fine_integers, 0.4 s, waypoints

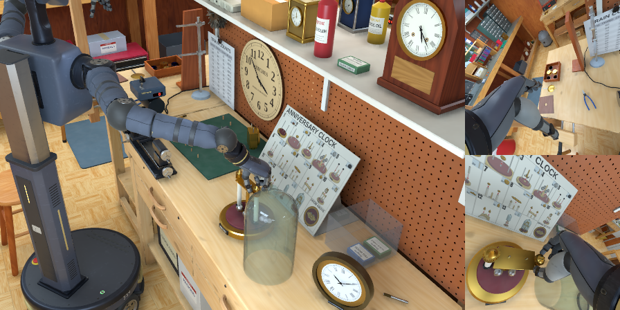R 34 -852 177, 0 0 -100, 62 -78 0, 16, tips 15 25 125, 15 69 126, 7 43 73, -10 40 66, -21 39 59. L 540 176 456, 0 0 -100, -100 0 0, 96, tips 15 12 123, 21 -106 124, 4 -106 125, -13 -107 122, -28 -104 102. Base. Camera -1114 -1381 1111, 74 40 -54, 48 -88 0
3359,-85196,17744,-29658,-10306,13,1576,1496,2504,12471,1534,6856,12558,656,4304,7349,-987,4031,6594,-2106,3897,5949,53988,17561,45637,22204,-22209,9,9600,1507,1200,12309,2107,-10565,12424,400,-10619,12530,-1252,-10690,12154,-2812,-10437,10222,0,0,0

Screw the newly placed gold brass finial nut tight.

3486,-85184,17746,-27803,-14772,-68,1572,1536,2489,12484,1527,6833,12553,646,4352,7334,-993,4039,6525,-2076,3901,5965,54053,17532,45612,22212,-22212,3,9600,1507,1200,12309,2107,-10565,12424,400,-10619,12530,-1252,-10690,12154,-2812,-10437,10222,0,0,0
